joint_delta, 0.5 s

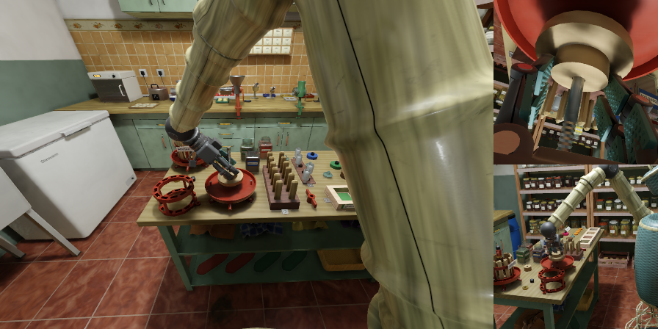R joints 151 -11 30 101 -41 -76 139, 668 -34 128, 3 -64 -76, 100 5 -1, 56. Torso joints 399. Base. Head -9 33. Camera 138 -14 488, 83 -13 -54, -16 -99 0

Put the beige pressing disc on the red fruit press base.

R477489492510493529520516 B500500500
